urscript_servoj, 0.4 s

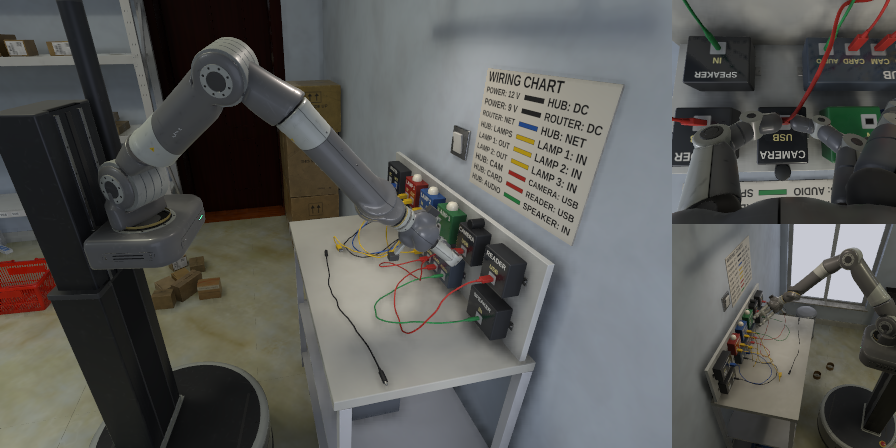R joints 24 45 19 97 -48 -14 -57, 839 -56 174, 77 17 -62, -17 98 5, 9, tips 0 -15 158, 30 127 155, 0 18 160, -30 122 159. Torso joints 780. Camera 507 -860 671, 4 89 -45, 100 -4 -1
servoj([0.4253, 0.7828, 0.3297, 1.6914, -0.8409, -0.2357, -0.9869])
rq_move(239)
set_thumb([0.000, -0.015, 0.158])
set_index([0.030, 0.127, 0.155])
set_middle([0.000, 0.018, 0.160])
set_ring([-0.030, 0.122, 0.159])
set_torso([0.780])

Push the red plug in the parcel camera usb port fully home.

servoj([0.4237, 0.8043, 0.3498, 1.6522, -0.8694, -0.2048, -0.9812])
rq_move(255)
set_thumb([0.000, 0.000, 0.148])
set_middle([0.000, -0.005, 0.146])
set_ring([-0.030, 0.126, 0.155])
